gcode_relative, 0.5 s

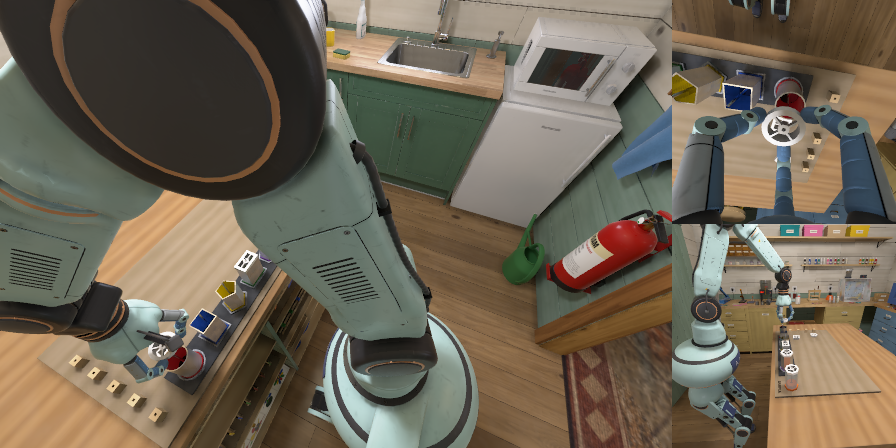R 346 160 150, 1 0 -100, 36 93 0, 45, tips 0 -31 146, 26 14 146, -27 15 146. Base. Camera 1 141 669, 24 -57 -78, -92 -39 0

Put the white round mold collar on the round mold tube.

G91 G1 X-3.3 Y5.4 Z-5.8 A0.0 B0.0 C0.0 S30.9
